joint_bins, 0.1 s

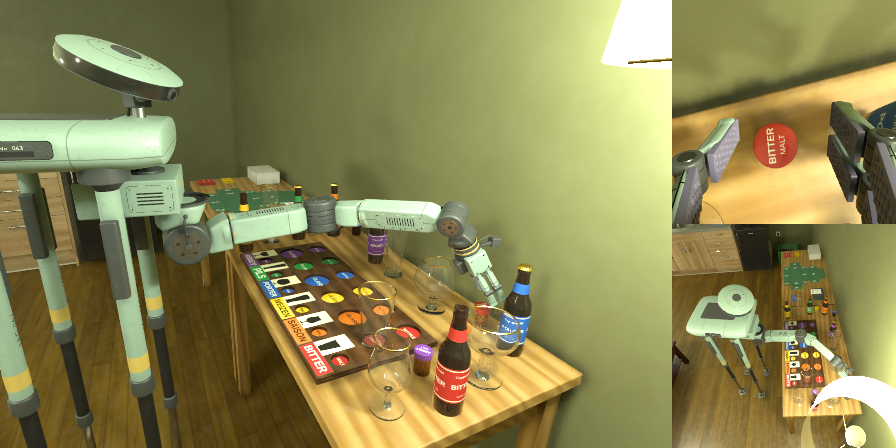R joints -8 95 86 55 109 73 -43, 982 -239 105, 52 -5 -85, -11 -99 -1, 67. Torso joints 599. Base. Camera 310 -991 602, 29 90 -33, 95 -30 2

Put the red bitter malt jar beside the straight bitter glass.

128 128 128 128 128 128 128 142 128 128 128 128
